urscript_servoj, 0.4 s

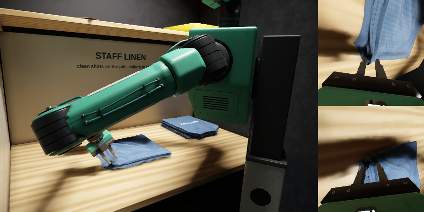R joints 74 -16 -114 28 -95 92 -99, 675 5 58, -10 -48 -87, -53 -72 46, 34. L joints 56 43 -84 98 94 -66 16, 485 128 53, -27 -44 -85, -44 -73 52, 26. Torso joints 733. Base. Camera -87 849 493, 42 -88 -21, -90 -44 4
servoj([1.2955, -0.2769, -1.9953, 0.4809, -1.6635, 1.6093, -1.7268]) # right
rq_move(176) # right
servoj([0.9825, 0.7518, -1.4593, 1.7143, 1.6344, -1.1470, 0.2790]) # left
rq_move(195) # left
set_torso([0.733])
set_base([0.000, 0.000, 0.0000])

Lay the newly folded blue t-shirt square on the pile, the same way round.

servoj([1.3943, -0.0861, -1.8851, 0.8081, -1.6113, 1.4801, -1.6584]) # right
rq_move(139) # right
servoj([1.1003, 0.7501, -1.5096, 1.8480, 1.4306, -1.2553, 0.5193]) # left
rq_move(140) # left
set_base([0.000, 0.000, 0.0001])
